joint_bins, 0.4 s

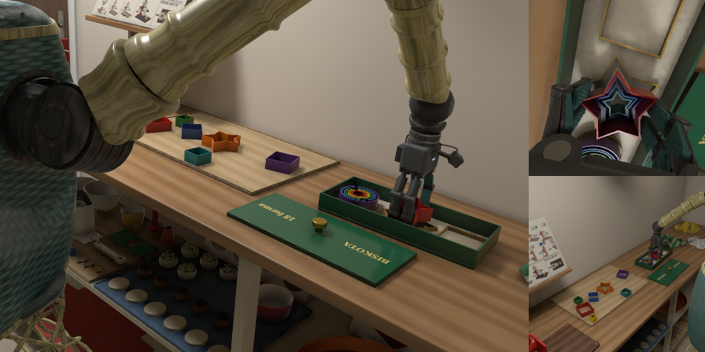R joints 160 43 -20 103 -41 -47 94, 594 -650 52, -1 0 -100, -98 18 1, 77. Torso joints 565. Base. Camera -545 -835 533, 84 40 -37, 46 -88 9

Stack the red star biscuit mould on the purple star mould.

122 129 128 129 127 136 129 167 128 128 128 128
